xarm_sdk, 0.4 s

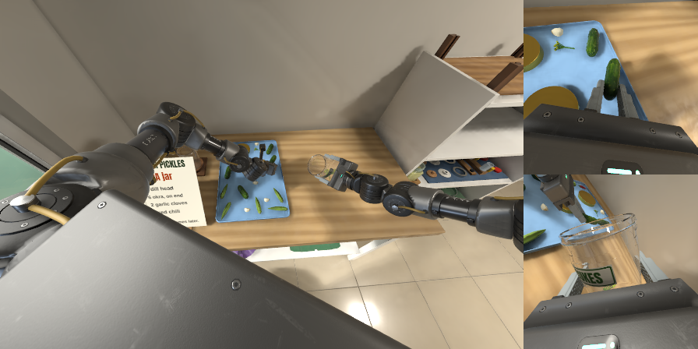R 635 1 161, 48 77 -42, 71 -5 71, 83. L 640 238 52, 76 -1 -65, -1 -100 0, 24. Base. Head 26 53. Camera 118 32 720, 54 26 -80, 43 -90 0
right.set_servo_cartesian([635.1, 0.9, 160.7, 120.8, -34.7, 129.2])
right.set_gripper_position(642)
left.set_servo_cartesian([640.1, 237.6, 52.2, -180.0, -49.5, -0.6])
left.set_gripper_position(186)
base.move(0.0, 0.0, 0.0)
head.move(25.7, 53.5)

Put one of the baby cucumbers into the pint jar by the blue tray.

right.set_servo_cartesian([634.6, 0.6, 161.6, 120.8, -34.6, 129.2])
right.set_gripper_position(541)
left.set_servo_cartesian([609.7, 198.8, 141.4, -184.4, -37.7, -8.1])
left.set_gripper_position(141)
